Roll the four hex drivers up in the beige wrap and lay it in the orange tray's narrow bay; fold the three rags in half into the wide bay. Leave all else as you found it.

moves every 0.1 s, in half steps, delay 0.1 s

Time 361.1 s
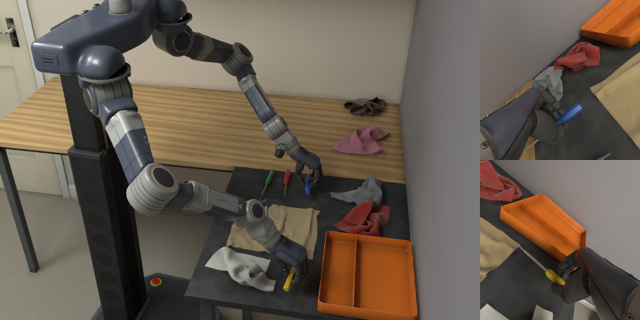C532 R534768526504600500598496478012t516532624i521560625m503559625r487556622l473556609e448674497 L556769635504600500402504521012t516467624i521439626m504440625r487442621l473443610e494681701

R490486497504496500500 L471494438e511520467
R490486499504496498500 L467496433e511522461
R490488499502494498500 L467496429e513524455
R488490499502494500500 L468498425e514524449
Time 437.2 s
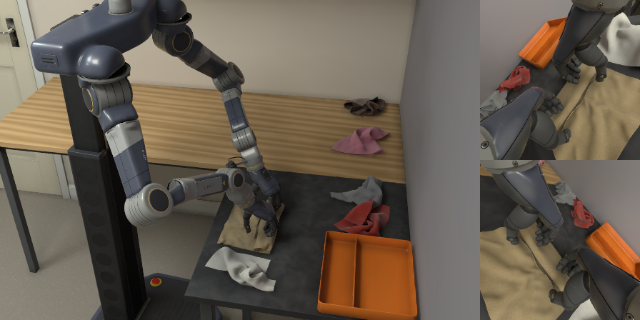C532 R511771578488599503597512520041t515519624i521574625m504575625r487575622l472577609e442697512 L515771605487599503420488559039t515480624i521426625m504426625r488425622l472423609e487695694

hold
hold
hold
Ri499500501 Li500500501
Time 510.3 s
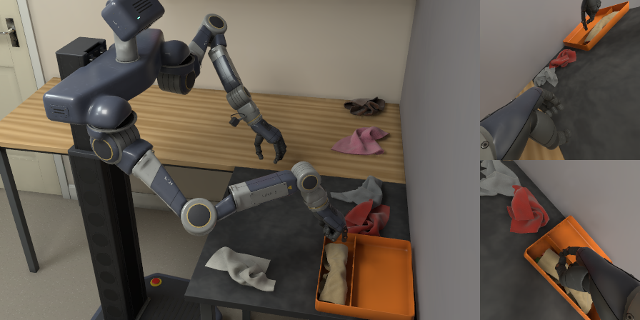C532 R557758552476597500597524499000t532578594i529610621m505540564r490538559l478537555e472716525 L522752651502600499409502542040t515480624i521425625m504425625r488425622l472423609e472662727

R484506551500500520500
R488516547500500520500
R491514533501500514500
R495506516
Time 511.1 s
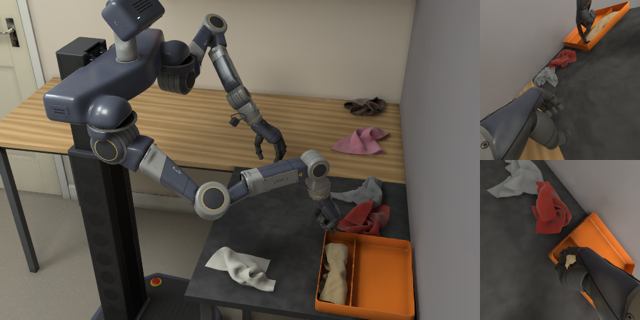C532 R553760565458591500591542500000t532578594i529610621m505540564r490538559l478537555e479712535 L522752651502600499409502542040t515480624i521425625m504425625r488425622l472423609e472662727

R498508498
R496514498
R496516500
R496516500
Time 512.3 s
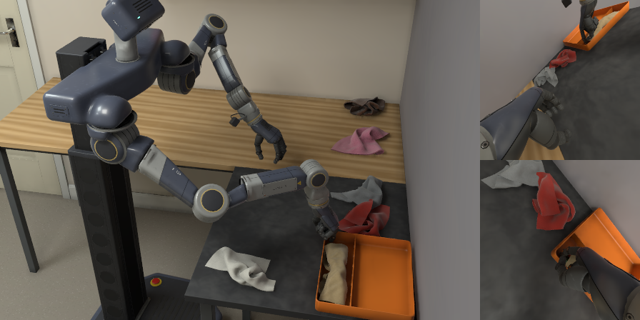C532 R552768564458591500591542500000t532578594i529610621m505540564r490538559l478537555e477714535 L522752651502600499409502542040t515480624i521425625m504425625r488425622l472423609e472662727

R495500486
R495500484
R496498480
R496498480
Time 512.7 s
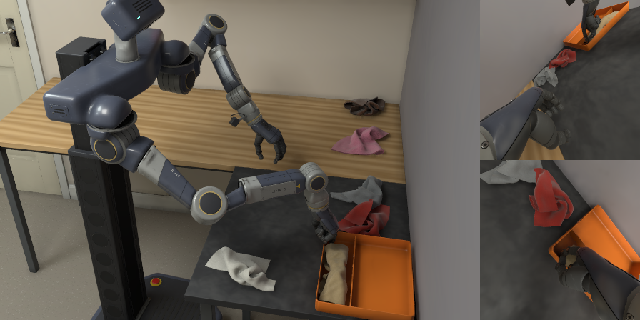C532 R552768561458591500591542500000t532578594i529610621m505540564r490538559l478537555e476714533 L522752651502600499409502542040t515480624i521425625m504425625r488425622l472423609e472662727

R495498488
hold
hold
hold
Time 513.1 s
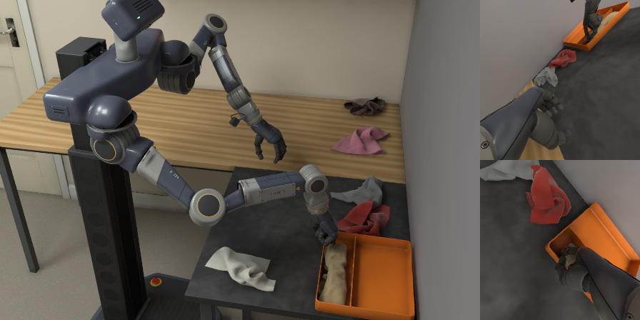C532 R552768559458591500591542500000t532578594i529610621m505540564r490538559l478537555e475715532 L522752651502600499409502542040t515480624i521425625m504425625r488425622l472423609e472662727

R498498500
R501494512
R502488522
R503478518
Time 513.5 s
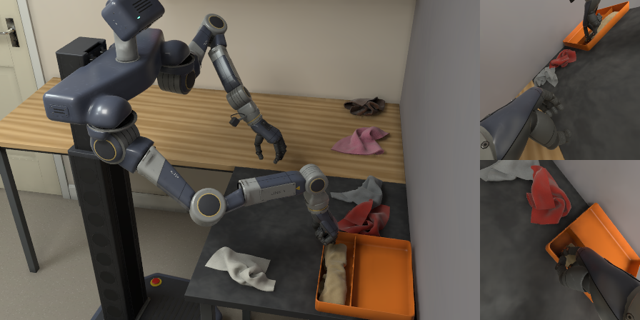C532 R552768560458591500591542500000t532578594i529610621m505540564r490538559l478537555e476714533 L522752651502600499409502542040t515480624i521425625m504425625r488425622l472423609e472662727

R499470508
R498464502
R496462498
R492466495500500496500
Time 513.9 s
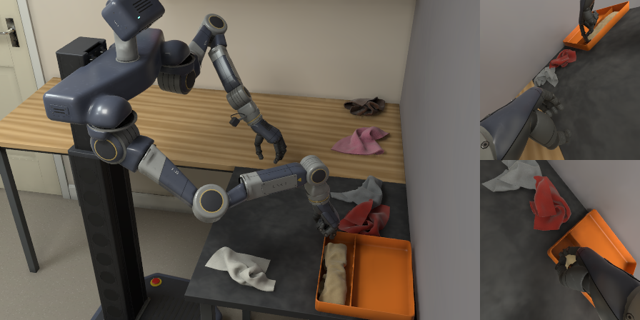C532 R552762563458591500591542500000t532578594i529610621m505540564r490538559l478537555e478712533 L522752651502600499409502542040t515480624i521425625m504425625r488425622l472423609e472662727

R488474493500502494500
R481478487499504488500
R471478480499506482500
R464480475498508478500e451534454
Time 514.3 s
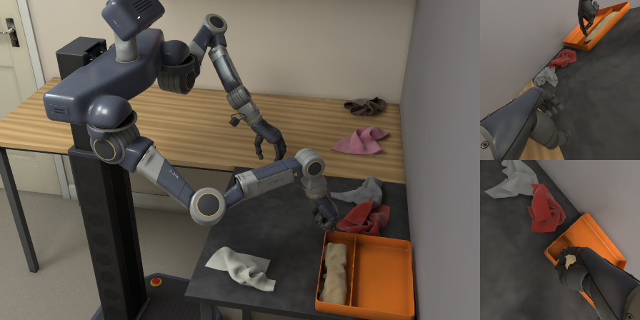C532 R551756561463593500593537498000t532578594i529610621m505540564r490538559l478537555e475714529 L522752651502600499409502542040t515480624i521425625m504425625r488425622l472423609e472662727

R458484471498510474500
R452488466498510470500
R452490466498510470500
R469494480500508480500
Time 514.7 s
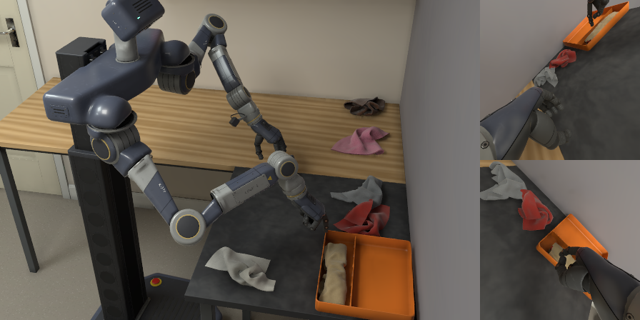C532 R543752555483599501598517491000t532578594i529610621m505540564r490538559l478537555e461724520 L522752651502600499409502542040t515480624i521425625m504425625r488425622l472423609e472662727

R488498493
hold
hold
hold
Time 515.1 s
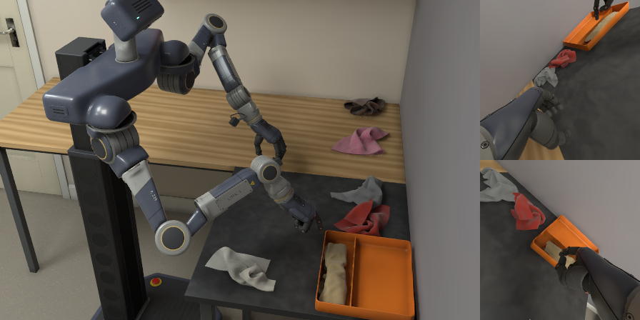C532 R539752552492600501599508487000t532578594i529610621m505540564r490538559l478537555e454728518 L522752651502600499409502542040t515480624i521425625m504425625r488425622l472423609e472662727

Rt500494508i498499501m500499504r500500501
Rt497470526i496498502m500501525r500497514l501498503
Rt491443531i494493503m499526552r499509545l501498527
Rt487430521i494494503m499559554r497543560l498521550
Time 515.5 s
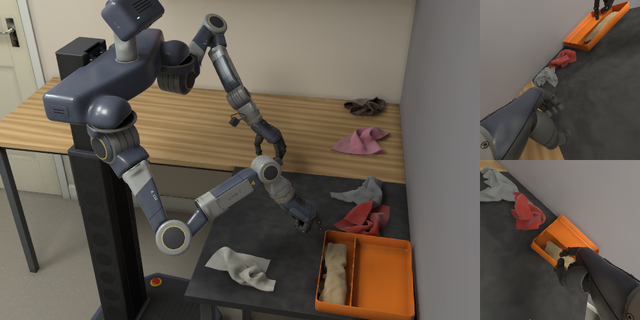C532 R539752552492600501599508487000t532569605i527610622m505538572r491536563l478537555e455728518 L522752651502600499409502542040t515480624i521425625m504425625r488425622l472423609e472662727

Rt486441505m499556533r498569544l493561544
Ri498500500m500534508r498559516l493566518
Rt495483496i500501500m500518499l498540498
Rr500510498l500513495
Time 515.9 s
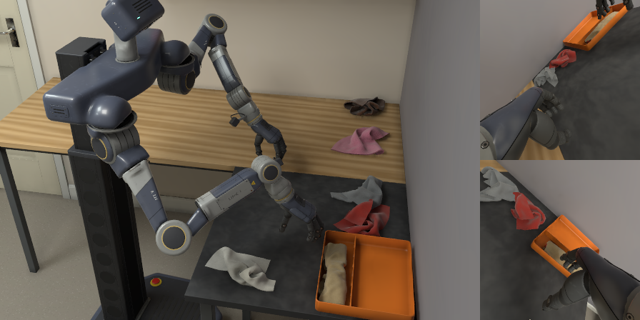C532 R540752552492600501599508487090t517495625i521604625m504596626r488597624l473588609e455728518 L522752651502600499409502542040t515480624i521425625m504425625r488425622l472423609e472662727

Rr500503499l500505497
Rl499505497
R480502496t500508501i500489501m500491500r500492500l500497502 L499500484500506500500t500492500i500505500m500508500r500505500l500508500
R446508494500502498500t500511501i500485501m500488500r500488500l500488506 L501502454500514500500t500491500m500510500l500510500
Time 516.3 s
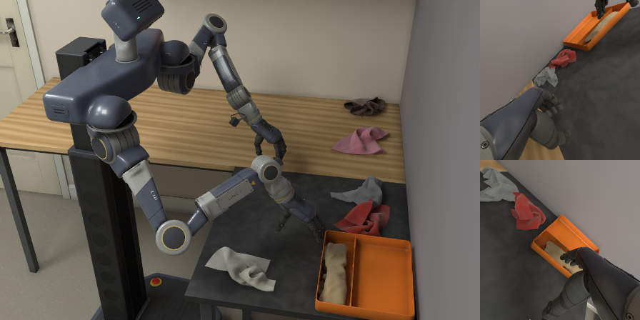C532 R540752552492600501599508487096t515488623i521605624m504606625r487607622l472602603e455728518 L522752651502600499409502542040t515480624i521425625m504425625r488425622l472423609e472662727

R423512490498506496500t500514501i500487500m500488500r500489500l500493504 L501504434500520498500t500496500i500505500m500505500r500505500l500504500
R419512490498506496500t500512500i500489500m500488500r500489500l500493503e428538503 L501504430500522498500t500497500i500505500m500503500r500505500l500503500e567512467
R421512490500504498500t500511500i500488500m500488500r500488500l501490502 L501502432500522500500t500501500i500501500m501500500
R424512492500504498500t500512500i500488500m500488500r500489500l501489502 L501504432500522500500t500495499i500502499m500502499
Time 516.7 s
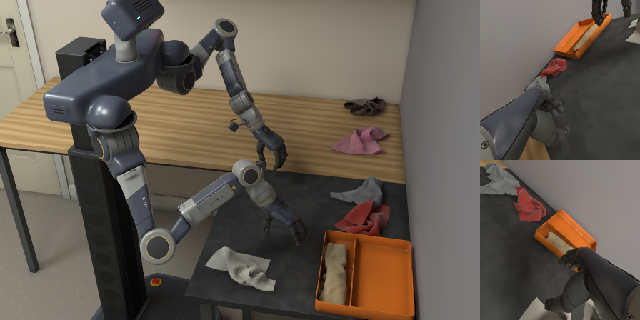C532 R526754550494600501599506484071t515504625i521588625m504591625r487593622l472594608e442736518 L523753639502600499415502553026t515473624i521432625m504433625r488432622l472431610e483665722

R428512493500506498500t500511500i500488500m500488500r500488500l500488500 L501506432498522500500t500498500i500503500m500501500
R430510493498504498500t500510500i500488500m500488500r500488500l500490500 L499504434498522498500t500495499i500504499
R434510493498504498500t500509500i500489500m500488500r500488500l500490500e429530541 L499504434500520498500t501490497i500507498m500503499e552504452
R438512495t500509500i500494500m500489500r500488500l500490500e430526551 L499506436500520500500t500499500i500501500m500501500
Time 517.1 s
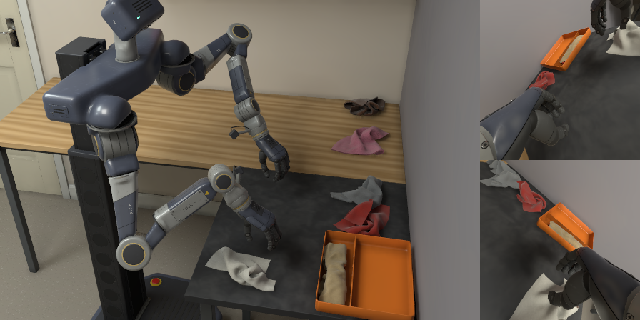C532 R510757549497600501598503481041t515517625i521572626m504575625r487577622l473578609e424744525 L523754624502600498426503567020t515470624i521435625m504435625r488434622l472433610e496667713

R442512494500504500500t500509500i500497500m500495500r500494500l500496500e433524565 L497506436500520500500t500496499i500502500m500502499
R448508494500504498500t500504500m500497500r500496500l500496500e438514549 L497506440498520500500t499505501i500497501m500499500
R454506497498504498500i500498500e446496498 L495506439498520500500t500505502m500499501
R458510497t500505498i499496499m500497499e452478450 L495506439500520498500
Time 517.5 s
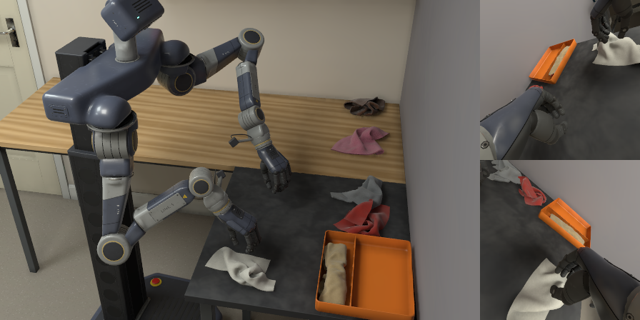C532 R498759548499600501597501478024t515527625i521565626m504566625r487566622l472569610e409749537 L523756610501600498437503578013t515466622i521438624m504437624r488434622l472433610e506668701

R460512497500502500500t500502500i499500500m500499500e455468436 L493506437500520498500t500503501
R466510499500502498500i500501500e462468445 L491508439500518500500
R470510502500502498500e469472458 L488508441498518500500
R474508502500502500500e477476466 L488506441498520500500
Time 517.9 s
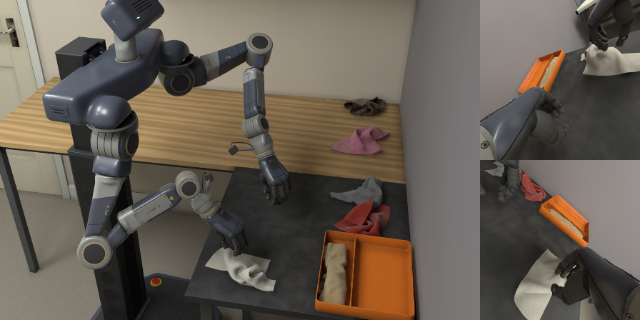C532 R490761547500600500597500476020t515529624i521564625m504564625r487565622l472567610e399743525 L522758596501600498449502586020t515471624i521436625m504435626r488434622l472433610e514668688

R478508502500502500500e482476471 L488506441500522500500
R480506502500502498500e484476471 L489508439500522500500
R480506500e484476473 L487508435500522500500
R480506500500502500500e488478475 L487508437500522500500
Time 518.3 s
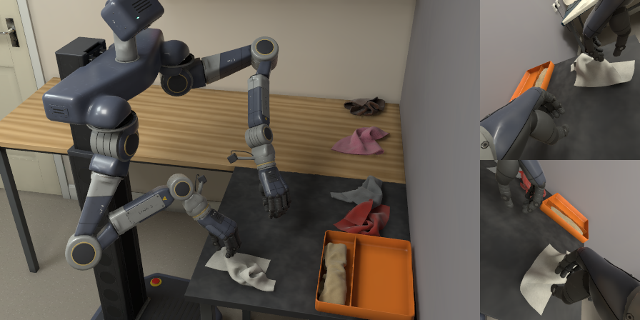C532 R485763547501600499597499474021t515529625i521565625m504564625r487565622l472567610e394737518 L520760583501600498464502593021t515471624i521436625m504435626r488434622l472433610e518665673

R482506503500502500500e490478477 L487508437498522498500e502484420
R484506505e492480477 L487508439498522498500e501498430
R486506503500502498500e494480479 L486510441500522500500e500514444
R488506503e496482480 L486512443500520500500e505540464
